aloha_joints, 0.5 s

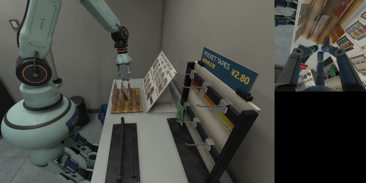R joints -33 17 117 -24 46 52, 366 175 173, 8 -22 -97, 100 -1 9, 10, tips 0 -15 146, 10 6 146, -10 6 147. Torso joints 287. Base. Camera 400 -563 530, 3 85 -53, 100 -5 -2
[-0.580, 0.290, 2.038, -0.424, 0.807, 0.903, 0.07, 0.000, -0.015, 0.146, 0.010, 0.006, 0.146, -0.010, 0.006, 0.147, 0.287, 0.000, 0.000, 0.000]

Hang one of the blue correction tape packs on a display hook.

[-0.865, 0.348, 1.970, -0.383, 0.895, 1.145, 0.07, 0.000, -0.015, 0.146, 0.010, 0.006, 0.147, -0.011, 0.006, 0.147, 0.287, 0.000, 0.000, 0.000]
